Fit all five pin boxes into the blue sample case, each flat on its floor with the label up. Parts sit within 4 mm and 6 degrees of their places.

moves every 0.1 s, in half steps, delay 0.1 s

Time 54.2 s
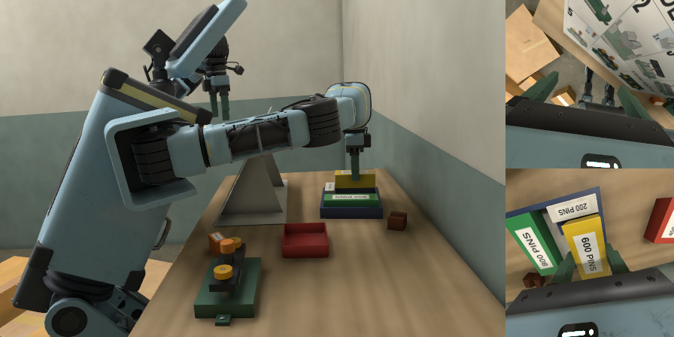C514 R569583537501600500521500598054e533531469 L472537576500600500535500406110e439506642

R498510500
R500510500
R500510500
R500508500
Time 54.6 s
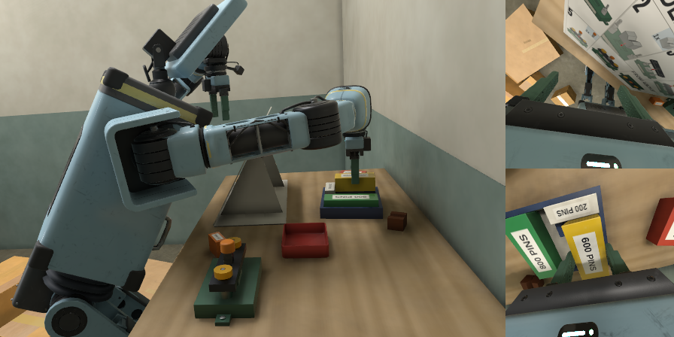C514 R569585537501600500521500598054e533532469 L472537576500600500535500406110e439506642

R500508500
R500508500
R500510500
R500510500
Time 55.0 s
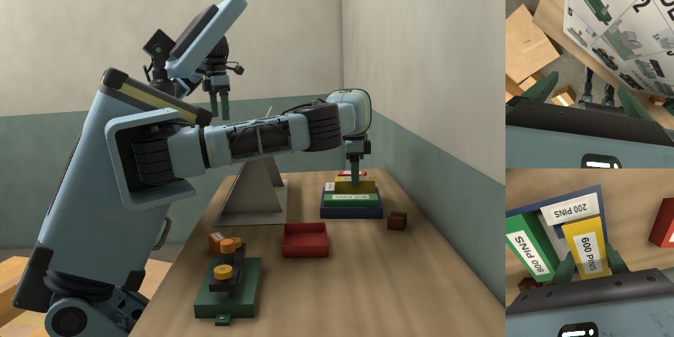C514 R569588537501600500521500598054e533534469 L472537576500600500535500406110e439506642

R500510500
R500510500
R500508500
R500508502
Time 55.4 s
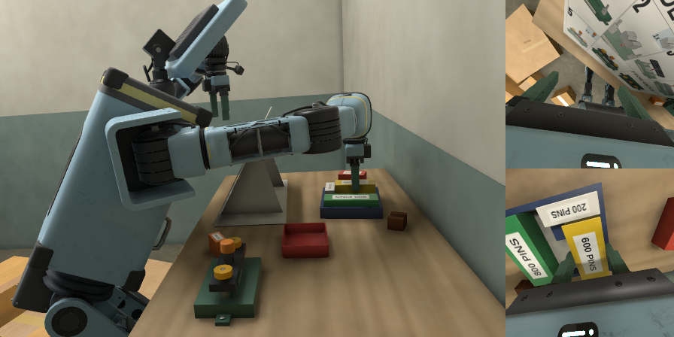C514 R569590537501600500521500598054e533535469 L472537576500600500535500406110e439506642

R500508502
hold
R498500500
hold
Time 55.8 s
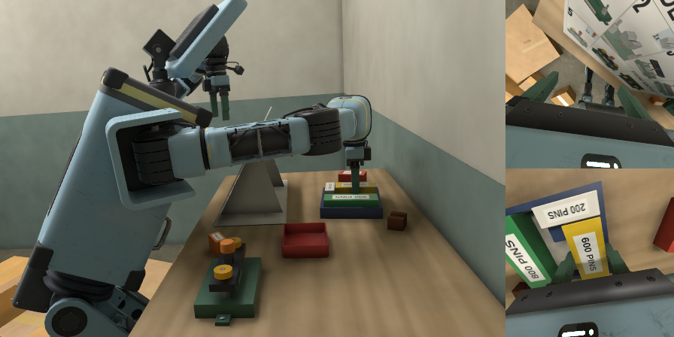C514 R569592537501600500521500598054e533536469 L472537576500600500535500406110e439506642

hold
R500500500500500500510
hold
hold
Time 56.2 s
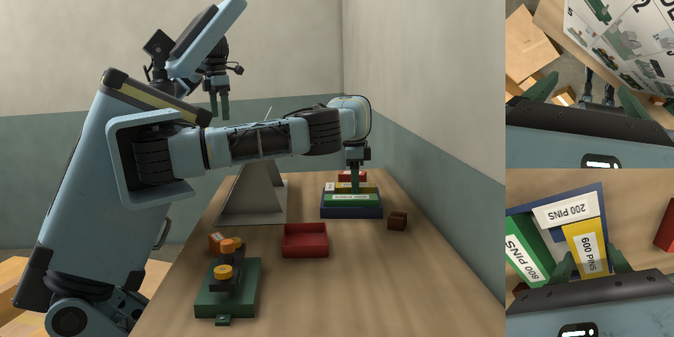C514 R569592537501600500521500598064e533536469 L472537576500600500535500406110e439506642

hold
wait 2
R500484500
R500466500
R500452500
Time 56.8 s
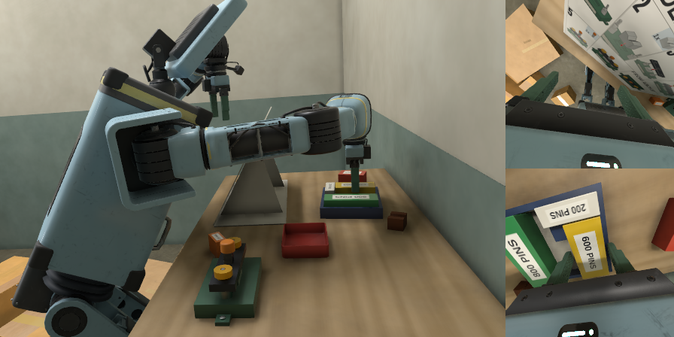C514 R569589537501600500521500598064e533535469 L472537576500600500535500406110e439506642

R500448498500498500500
R500454500
R500466500500498500500
R500482500
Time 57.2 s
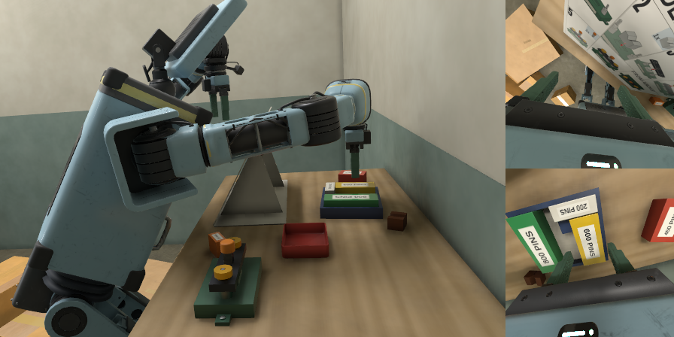C514 R569578537501600500520500598064e533529470 L472537576500600500535500406110e439506642

R500494500
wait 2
B499500496
B498501486
B496503471
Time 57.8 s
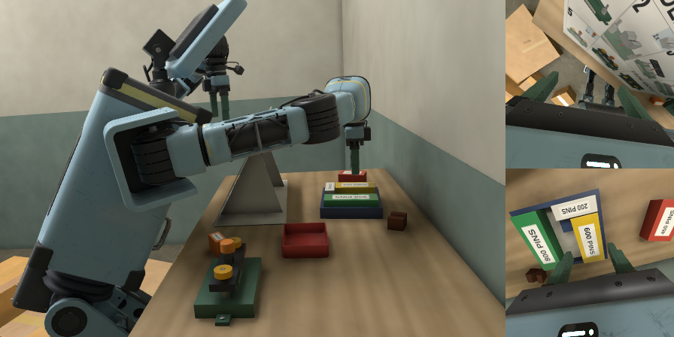C514 R569578536501600500520500598064e532529469 L473537576500600500534500406110e440506642

B494505456
B492506443
B490506435
B490506432
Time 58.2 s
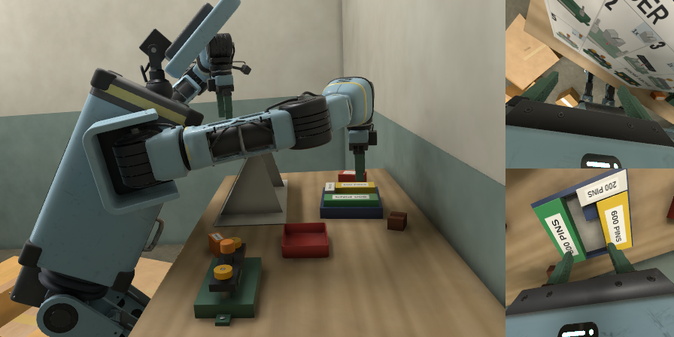C514 R569578517501600500532500595064e523529455 L478537569500600500522500403110e453506638

B490507431
B490507434
B491506441
B493505452
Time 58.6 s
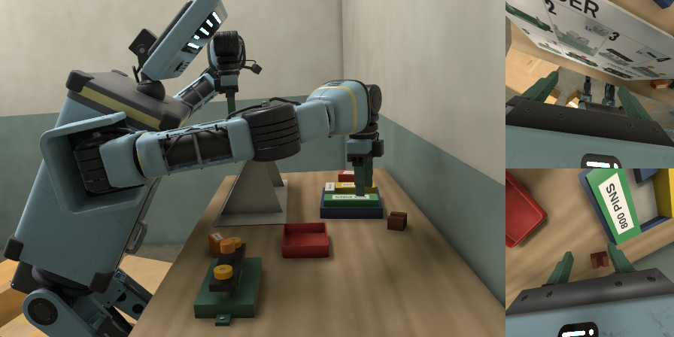C514 R562578486501600500551499586064e505529434 L484537555500600500502500400110e474506628

B495503464
B497502479
hold
hold
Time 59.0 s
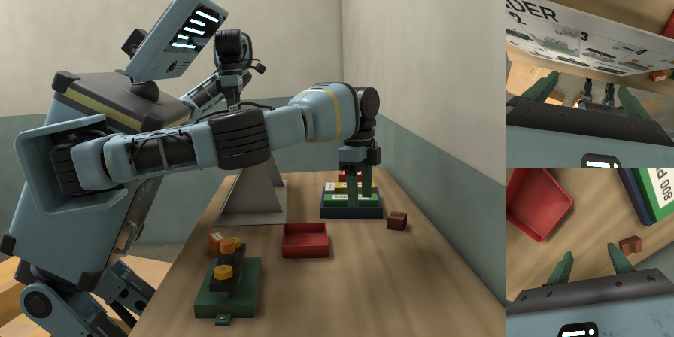C514 R555578469501600500561499579064e493529425 L486537547500600500490500401110e485506621

R478500500500492502517 B500500500
R452502498502484504500
R425500495504474504500
R403502495505466506500
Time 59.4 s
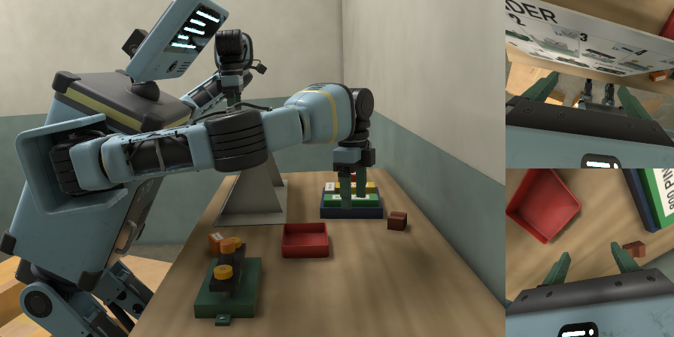C514 R548578469500600501554499584081e490529417 L486537547500600500490500401110e485506621

R391502496503458510500
R387502496503454512500
R387502496503452512500e471500452
R385502493501450512500
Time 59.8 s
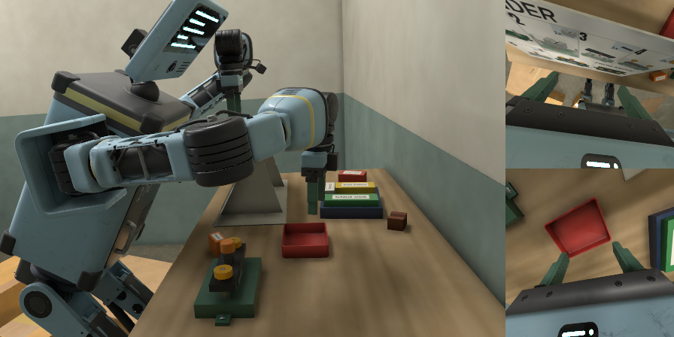C514 R528578468494600502529500596081e485531406 L486537547500600500490500401110e485506621

R387502493501450512500
R387504495499452514500
R389506494499454512500
R391508492497456512500e486502483
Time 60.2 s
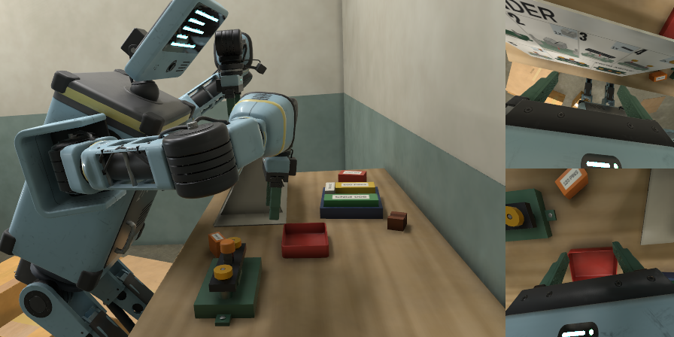C514 R502579467486599499491500600081e479531398 L486537547500600500490500401110e485506621

R399512493497460510500e489498485
R415516496499470508500
R438520498499480506500
R462522498498488504500
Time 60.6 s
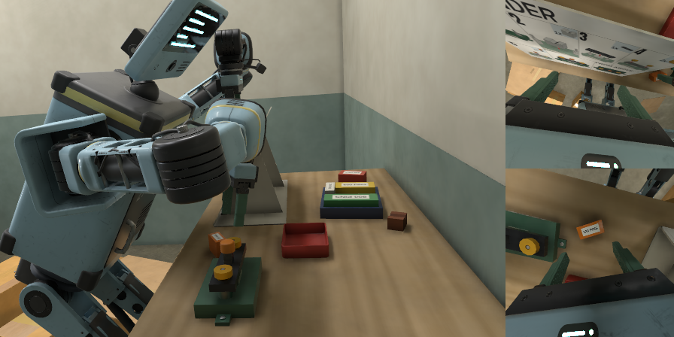C514 R481582465481598492463500593081e477532395 L486537547500600500490500401110e485506621

R482514500
hold
hold
hold
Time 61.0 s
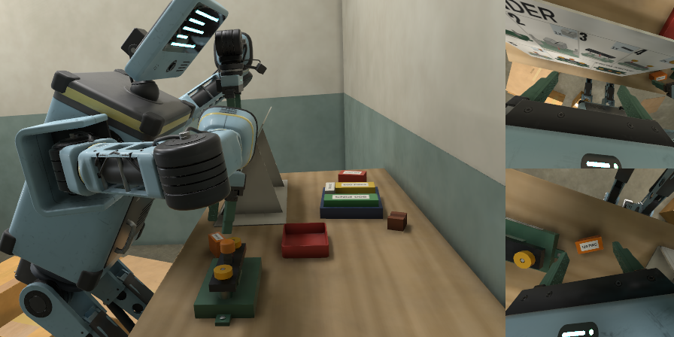C514 R475585465480598491458500591081e477534394 L486537547500600500490500401110e485506621

R498514498
R496526496
R494532497
R494534497
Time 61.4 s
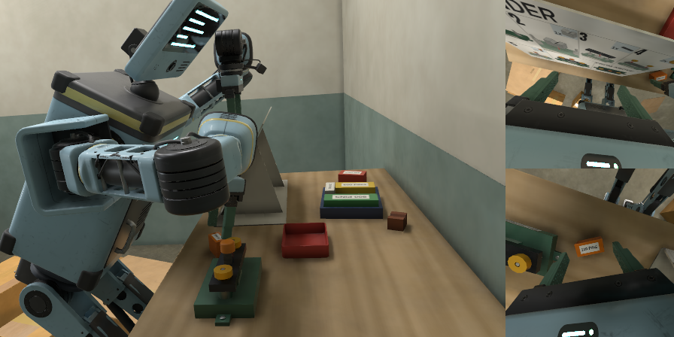C514 R475588465480597491458500591081e476536394 L486537547500600500490500401110e485506621

R496528498
R496520498
hold
hold
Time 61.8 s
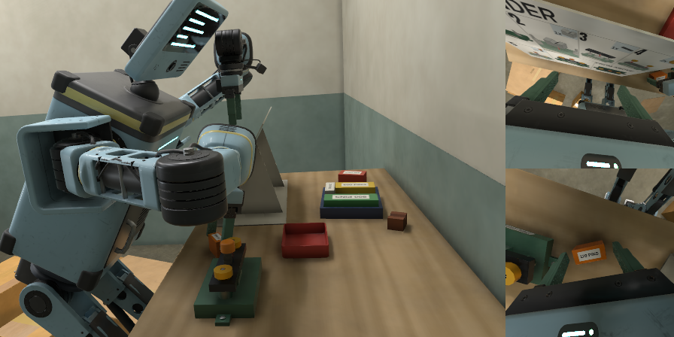C514 R474594464480597491458500591081e476540393 L486537547500600500490500401110e485506621

R500500500
R500500500500500500462
hold
hold
hold
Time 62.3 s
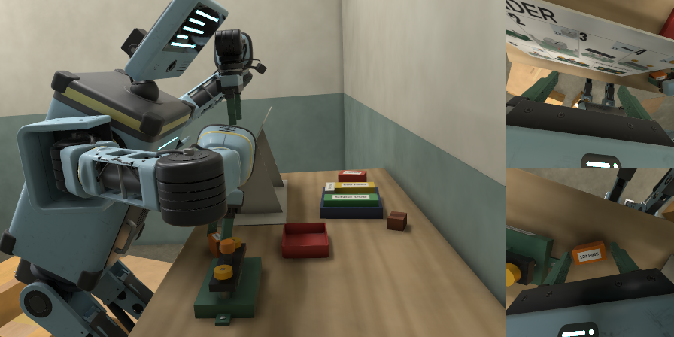C514 R474594464480597491458500591059e476540393 L486537547500600500490500401110e485506621

hold
hold
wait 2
R502478500500506500500
R506454501500514500500e498468498
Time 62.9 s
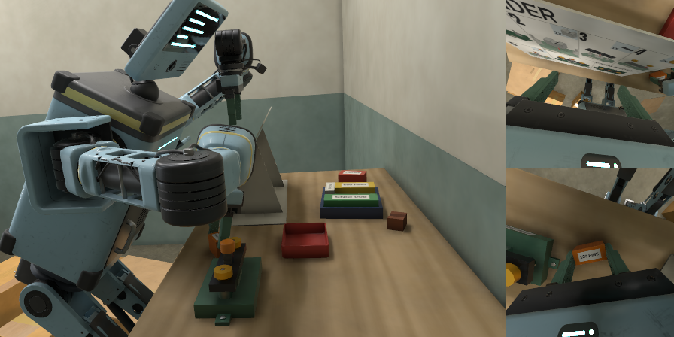C514 R474594464480597491458500591054e476540393 L486537547500600500490500401110e485506621

R523434506500530500500e496454496
R541422510500544502500
R568432514500552502500
R588454516500554500500
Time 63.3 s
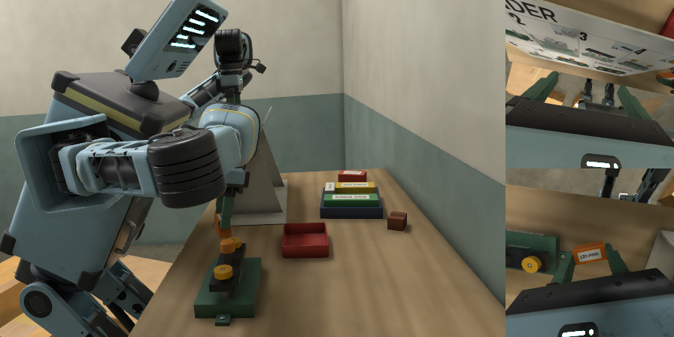C514 R479580465478597495479500598054e475532393 L486537547501600500490500401110e485506621

R596474517500556498500
R598488519500558498500e521488526
R597496523500558500500e523490530
R595498527500558498500e525494536
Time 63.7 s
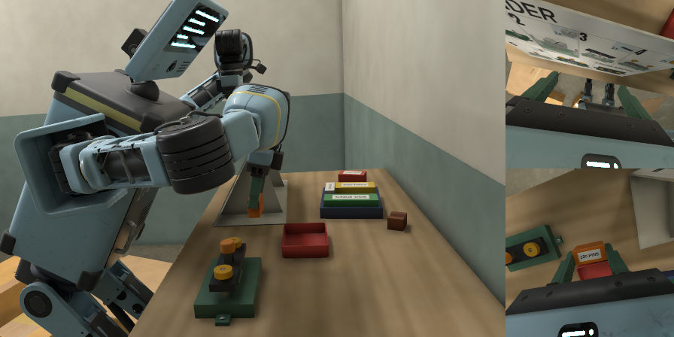C514 R502573470478597506528500596054e480528400 L486537547500600500490500401110e485506621

R592502534500560498500e528494542
R586502540500558498500
R581502551500558498500
R578502559500558498500
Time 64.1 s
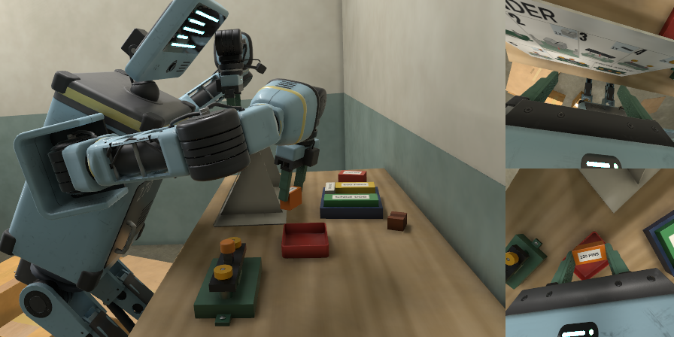C514 R519573476482597514562500578054e485527407 L486537547500600500490500401110e485506621

R573502570500560498500
R563502576500558498500
R556502583500558498500
R553502589500558498500
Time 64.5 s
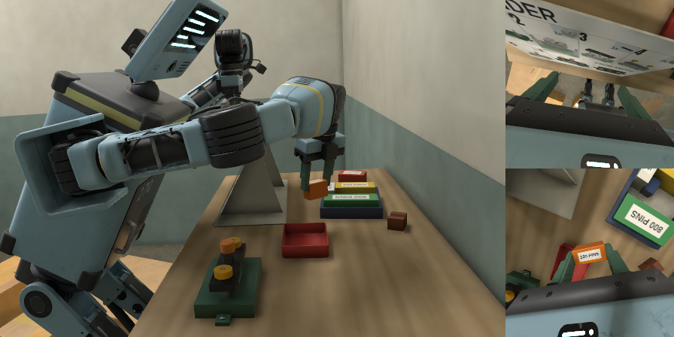C514 R535573491490597520590501543054e491526422 L486537547500600500490500401110e485506621

R551504594500558498500
R549508596500556498500
R542516588500548498500
R535522573500538498500
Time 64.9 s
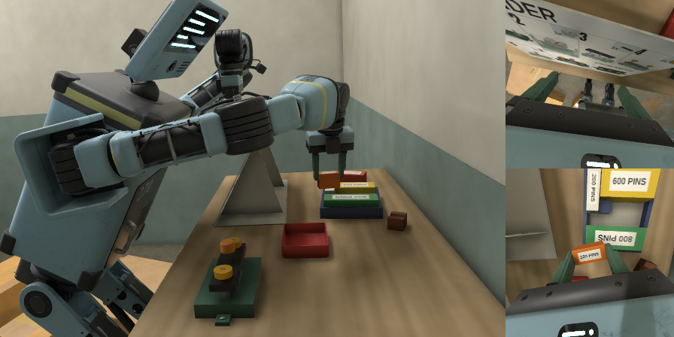C514 R547574513500597522600501496054e496526448 L486537547500600500490500401110e485506621

R525526550500526498500
R515528529500514498500
R507518511
R502506504500502500500
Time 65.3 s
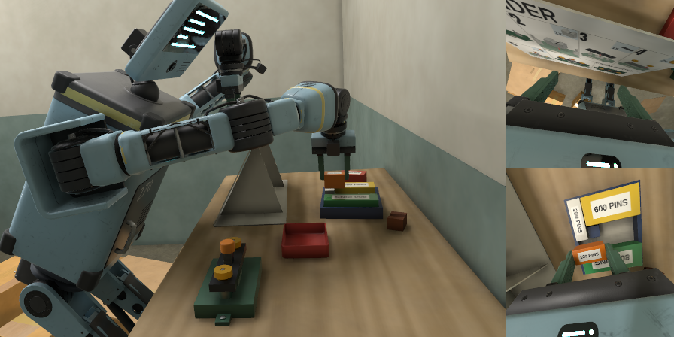C514 R552579523504598522598500479054e495528456 L486537547500600500490500401110e485506621

hold
hold
R500504500
R500508500
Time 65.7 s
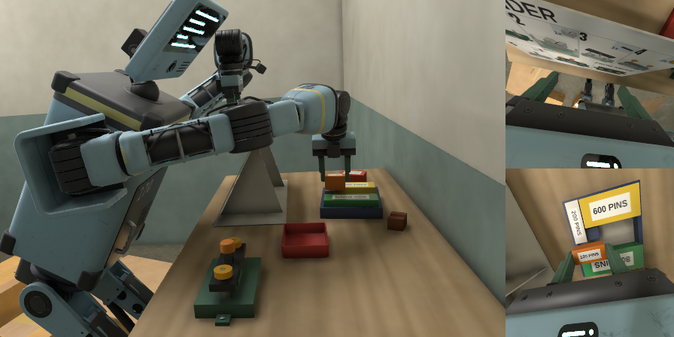C514 R552579523505598522598500478054e495529457 L486537547500600500490500401110e485506621

R498510502500500498500
R498510502
R500510500e500496500
R500510500
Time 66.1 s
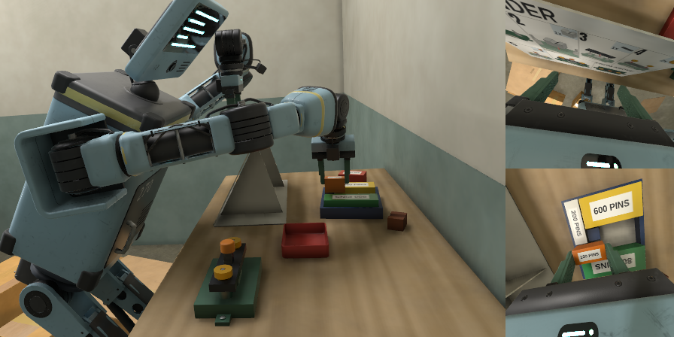C514 R552582523505598521598499479054e496530457 L486537547500600500490500401110e485506621

R500510500
R500512500
R500512500
R500510500
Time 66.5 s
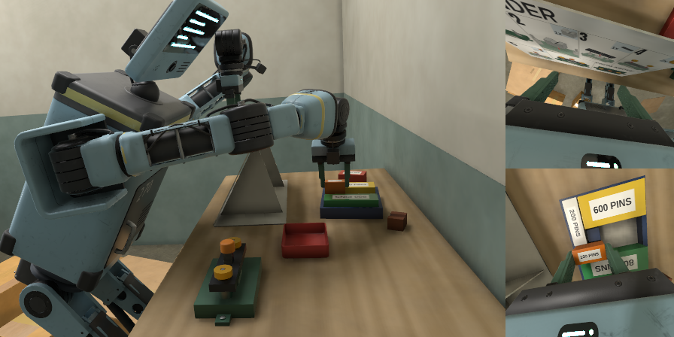C514 R552584523505598521598499478054e496530457 L486537547500600500490500401110e485506621

R500510500
R500510500
R500510500
R498512500
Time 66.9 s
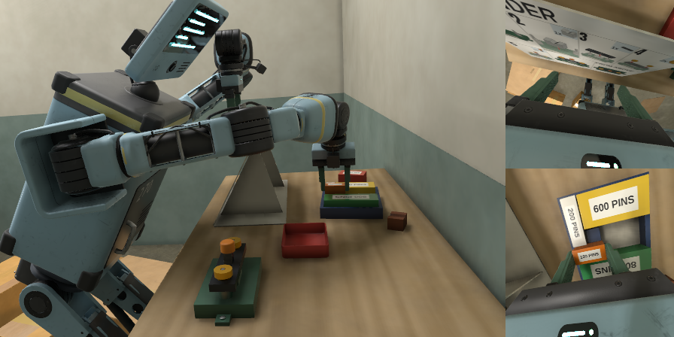C514 R552586523505598521598499479054e496531457 L486537547500600500490500401110e485506621

R500500500
hold
hold
R500500500
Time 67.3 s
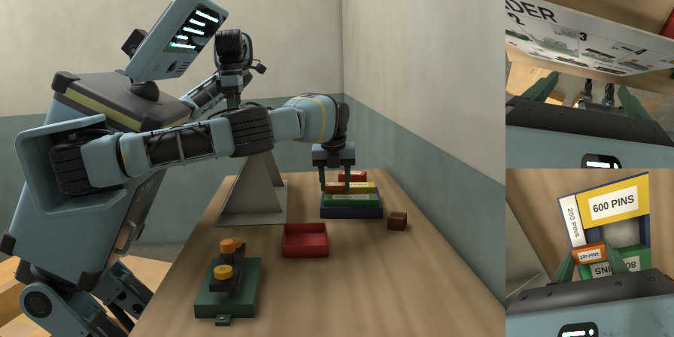C514 R552586523505598521598499478054e496531456 L486537547500600500490500401110e485506621

hold
hold
hold
R500496500
R500494500
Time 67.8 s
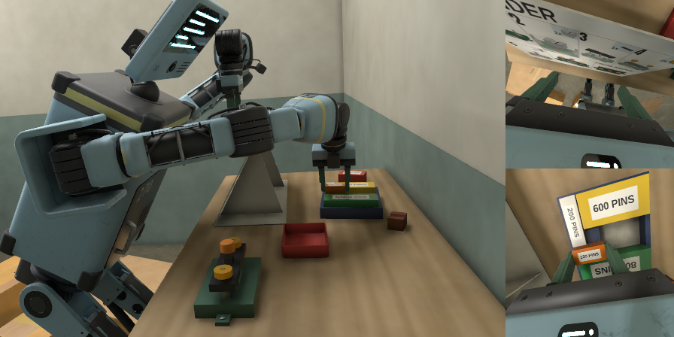C514 R552587523505598521598499479054e496531457 L486537547500600500490500401110e485506621

R500494500
R500496498
R500502498
R500508500
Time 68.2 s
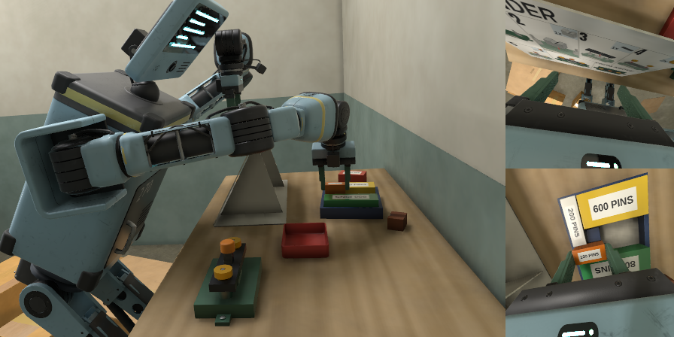C514 R552586523505598521598499479054e496531456 L486537547500600500490500401110e485506621

R498510500
R498510500
R500512500
R498512500
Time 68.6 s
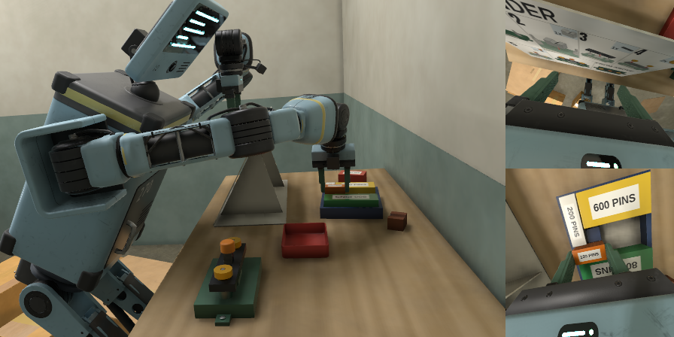C514 R552588523505598521598499479054e496532456 L486537547500600500490500401110e485506621

R498510500
R498510500
R498510500
R500510500
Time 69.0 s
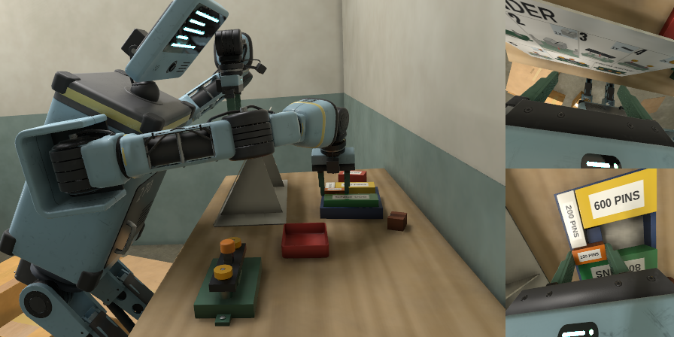C514 R551590523505598521598499479054e496533456 L486537547500600500490500401110e485506621

R500508500
R500504500
hold
R500500500
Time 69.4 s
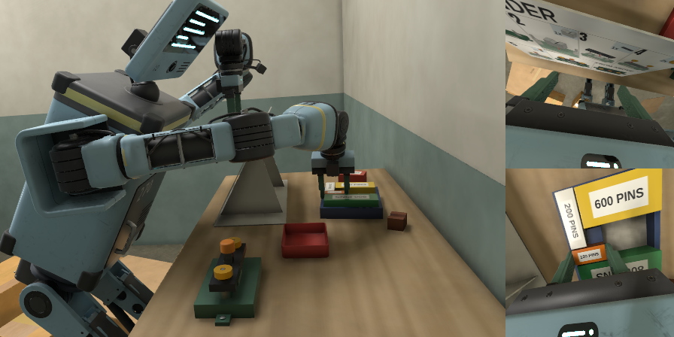C514 R551592523505598521598499479054e496534456 L486537547500600500490500401110e485506621

hold
R500500500500500502510
hold
hold
hold
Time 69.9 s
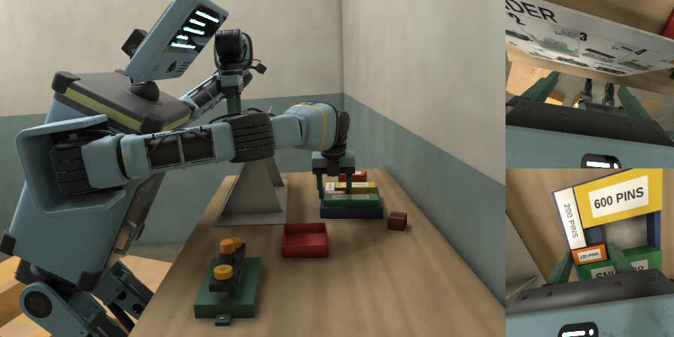C514 R551592523504598521598500479064e496534456 L486537547500600500490500401110e485506621

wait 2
R500484500
R500466500
R500452500
R500446500
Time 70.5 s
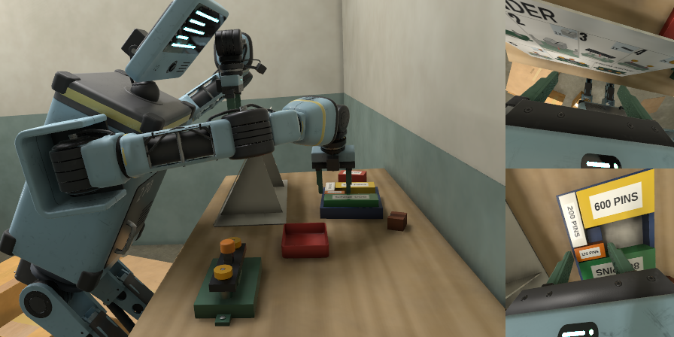C514 R551587523505598522598500479064e496532456 L486537547500600500490500401110e485506621

R500452500
R500468500
R500484500
hold
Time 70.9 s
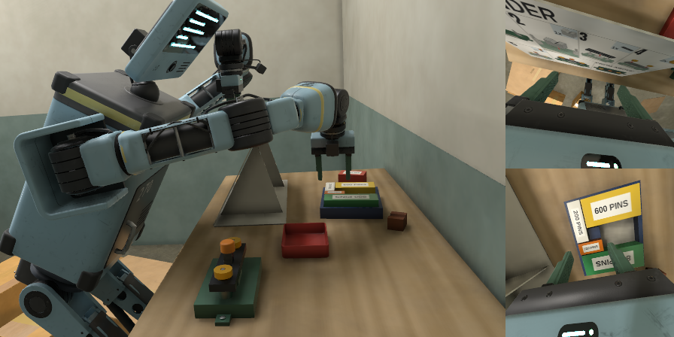C514 R551578523505598522598500479064e495527457 L486537547500600500490500401110e485506621

hold
hold
R500496500 L500496500
R500484500500500498500e498488500 L498484500e510500495
R500466500e496476502 L498470500500500498500e513494493
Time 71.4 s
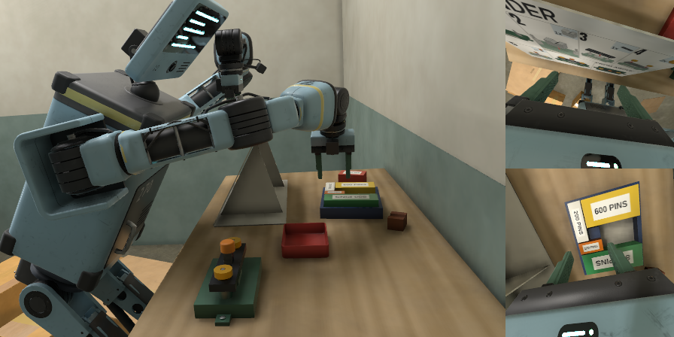C514 R551576523505598521598500479064e495526457 L485535547500600500490500401110e486506620

R502454500e493466507 L500458500e509480491
R500448500e491460509 L498450500e505472489
R500450500500500498500e491460507 L498452500e501470492
R500458500e491466507 L498460500500500498500e500470496
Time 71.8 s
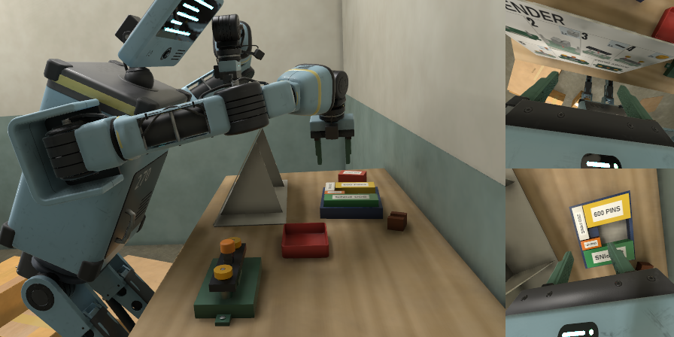C514 R552565523506597521598499478064e493517458 L485525547501600500490500401110e487500619

R500456500e489462511 L500458500e496464496
R500456500e487460513 L500458500e494464497
R498466500e487466513 L498466500e494468499
R500464500e485464515 L498464500e492468499
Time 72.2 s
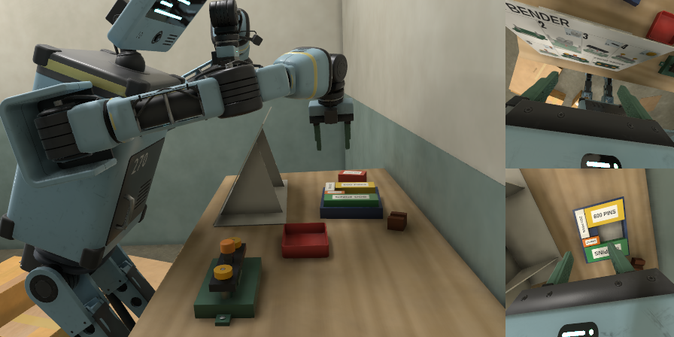C514 R552556523506597521598498479064e491511460 L485517547502600500490500400110e486495618

R500464500500500498500e484466518 L500466500e492468499
R498462502e478464524 L500462500e490466499
R500458502e471458537 L500458500e486462497
R500466500e467464551 L502464500e484468498
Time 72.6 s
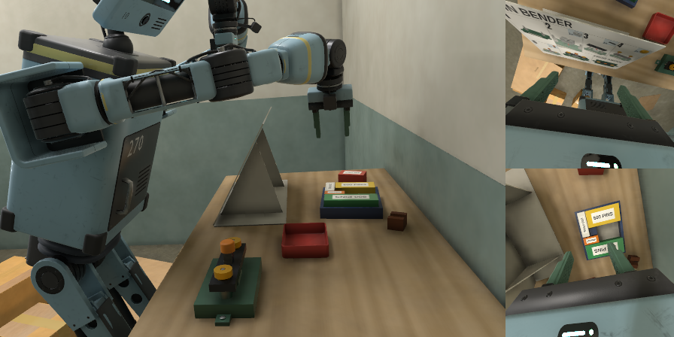C514 R552547523507597521598497478064e487503464 L485508547502600500490500401110e484487618

R498470500e458466562 L504478502500500502500e482476500
R498476500e470474541 L506496501e492494499
Re489492513 L504506500500500502500e502508496
R502504498
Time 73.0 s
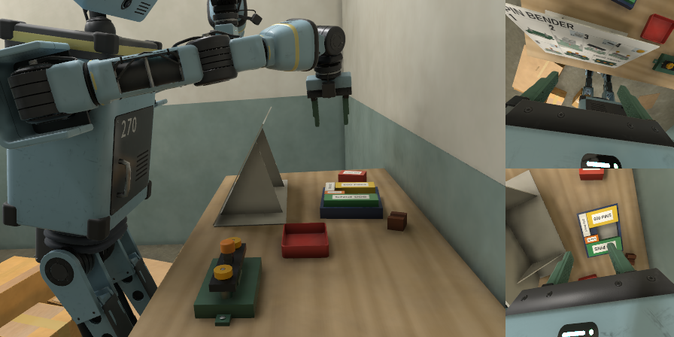C514 R551542523507597521598498479064e480495475 L485505547501600500490500401110e481482617

hold
L498494500
R498496502500500498500 L498496500500500500500
B500500497
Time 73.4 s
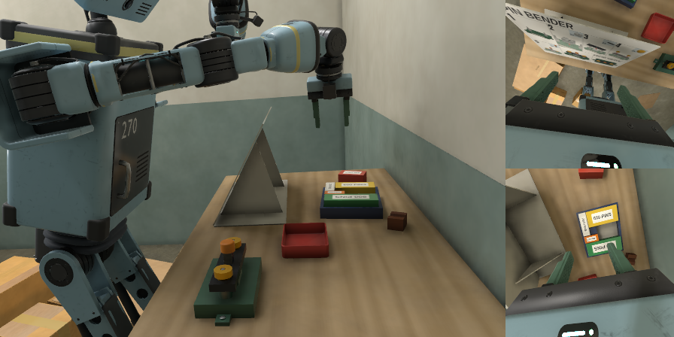C514 R551542523507597521598498478064e480496475 L486505547500600500490500401110e482483617

B501500488
B501500476
B502500463
B503500452
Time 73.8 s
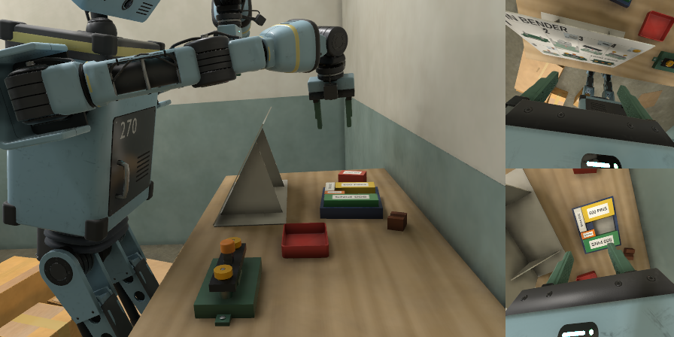C514 R552542513509597521596497472064e478496469 L488505541500600500483500401110e489483611

B503500442
B503500435
B503500430
B504501426
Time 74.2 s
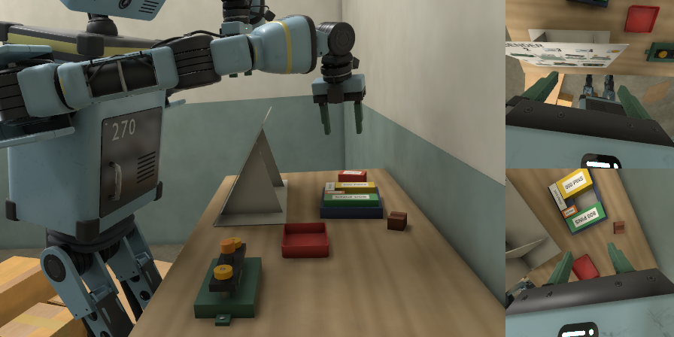C514 R551542488512597519590497456064e472496458 L493505526500600500467500406110e503483598

B504501425
B504500426
B504500430
B503500437
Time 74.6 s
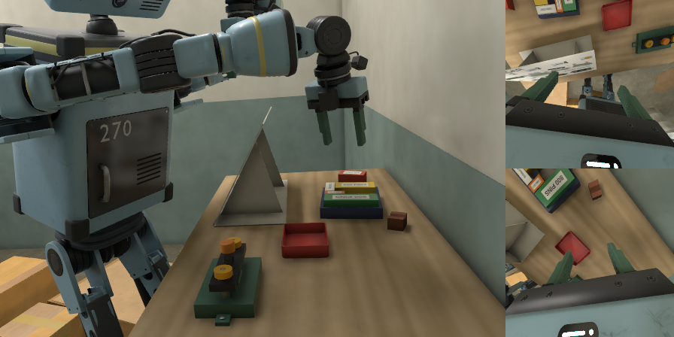C514 R544542454516597516577497437064e460496443 L496505505500600500446500416110e521483572

B503500445
B502500453
L500500502 B502500465
B501500477
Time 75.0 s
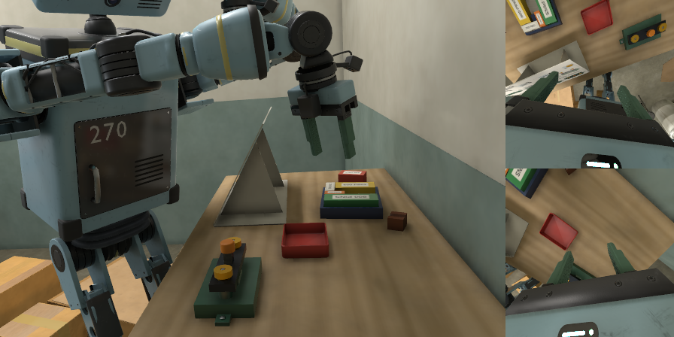C514 R533542430519597513565497424064e446496433 L494505489500600500433500426110e532483547

B500500489
hold
hold
hold
